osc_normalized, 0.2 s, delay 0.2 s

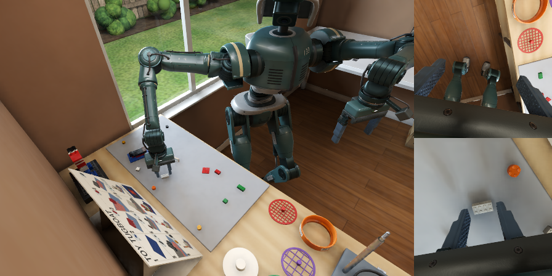R 213 -578 39, -1 0 -100, 1 -100 0, 41. L 475 21 311, 0 0 -100, 0 -100 0, 110. Base. Camera 851 -540 797, -71 18 -68, 28 96 -4

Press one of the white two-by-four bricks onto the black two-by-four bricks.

[0.000, 0.001, -0.021, 0.000, 0.000, 0.000, 0.98, 0.000, 0.000, 0.000, 0.000, 0.000, 0.000, -1.00, 0.000, 0.000, 0.000]
